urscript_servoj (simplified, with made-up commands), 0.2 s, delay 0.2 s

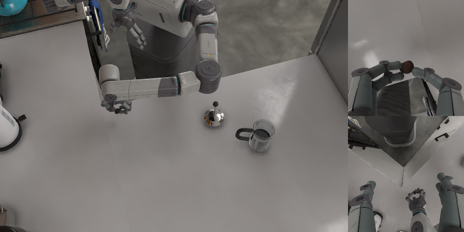R joints 123 6 -59 104 117 -115 18, 408 76 295, 0 0 -100, 0 100 0, 126, tips 0 -75 146, 12 74 147, -12 74 147. L joints 109 36 -87 88 -90 95 -15, 606 127 56, 3 2 -100, 40 -91 0, 16, tips 0 20 130, 12 -16 131, -12 -11 130. Torso joints 143. Camera 1205 804 1490, -42 -28 -87, -51 86 -3
right: servoj([2.1432, 0.1076, -1.0361, 1.8085, 2.0405, -2.0144, 0.3219])
right: rq_move(0)
right: set_thumb([0.000, -0.075, 0.146])
right: set_index([0.012, 0.074, 0.147])
right: set_middle([-0.012, 0.074, 0.147])
left: servoj([1.8939, 0.6322, -1.5100, 1.5305, -1.5689, 1.6578, -0.2561])
left: rq_move(222)
left: set_thumb([0.000, 0.020, 0.130])
left: set_index([0.012, -0.016, 0.131])
left: set_middle([-0.012, -0.011, 0.130])
set_torso([0.143])

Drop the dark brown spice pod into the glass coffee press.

right: servoj([2.1428, 0.1073, -1.0368, 1.8076, 2.0398, -2.0146, 0.3208])
left: servoj([1.9811, 0.8172, -1.4604, 1.6435, -1.5350, 1.7752, -0.2396])
left: rq_move(230)
left: set_thumb([0.000, 0.017, 0.128])
left: set_index([0.012, -0.013, 0.130])
